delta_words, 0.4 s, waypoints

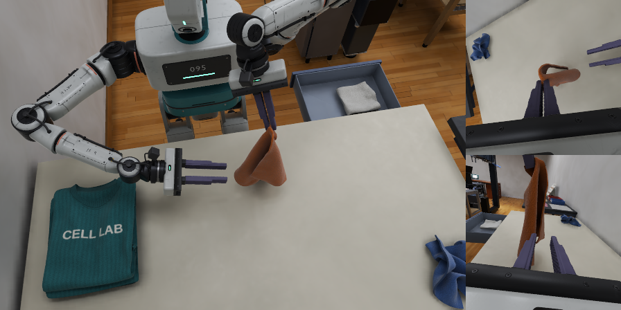R -46 869 389, 98 20 5, 5 0 -100, 32. L 84 718 458, 26 91 -31, -96 26 -3, 4. Base. Camera 1871, -2 89 46, 100 2 0

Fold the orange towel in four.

R right 38 up 15 away 2 ccw 1 tipright 1 L right 0 open 2 B500500500
